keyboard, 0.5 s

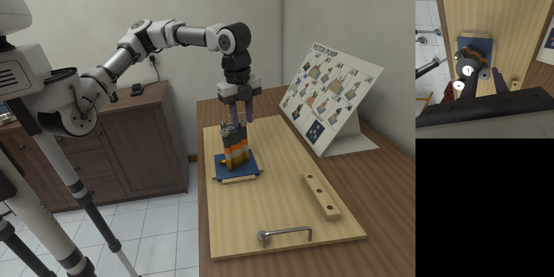R 47 324 607, 0 100 0, 94 0 33, 33. Base. Camera 504, -9 52 85, 99 17 0

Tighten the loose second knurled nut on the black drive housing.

> x33
